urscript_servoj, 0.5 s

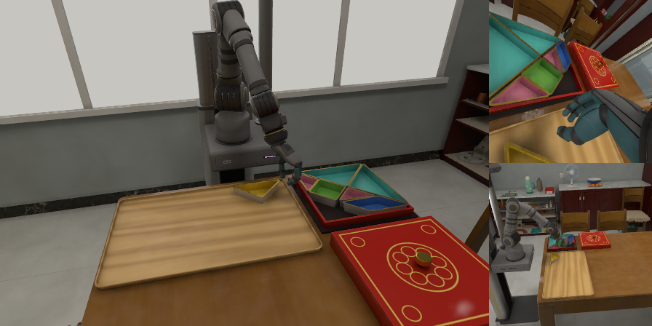R joints 22 7 32 131 21 20 -41, 408 99 875, -15 -8 -99, 83 52 -17, 17, tips 13 24 104, 20 54 105, 5 53 105. Torso joints 503. Base. Camera 1102 -145 1324, -87 15 -48, 19 98 -4
servoj([0.3808, 0.1215, 0.5562, 2.2811, 0.3708, 0.3427, -0.7226])
rq_move(202)
set_thumb([0.013, 0.024, 0.104])
set_index([0.020, 0.054, 0.105])
set_middle([0.005, 0.053, 0.105])
set_torso([0.503])
set_base([0.000, 0.000, 0.0000])

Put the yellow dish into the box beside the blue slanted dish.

servoj([0.6302, 0.0946, 0.6224, 2.3925, 0.7543, 0.4255, -1.4642])
rq_move(203)
set_thumb([0.013, 0.025, 0.104])
set_index([0.021, 0.054, 0.105])
set_base([0.000, 0.000, -0.0006])
